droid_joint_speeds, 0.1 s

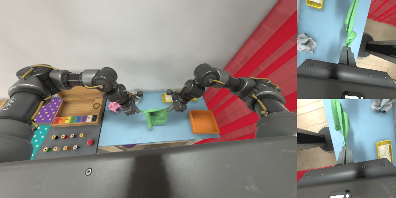R joints 60 42 -68 126 -81 -13 77, 395 -162 281, 0 38 -93, 100 -1 0, 2. L joints 77 22 -94 119 -66 -16 90, 398 38 280, -1 -37 -93, -100 1 0, 2. Torso joints 916. Base. Head -5 57. Camera 120 -6 838, 54 -5 -84, -9 -100 0

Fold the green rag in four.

[0.00, 0.00, 0.00, 0.00, 0.00, 0.00, 0.00, 1.00, 0.00, 0.00, 0.00, 0.00, 0.00, 0.00, 0.00, 1.00, 0.000, 0.000, 0.000, 0.00, 0.00, 0.00]
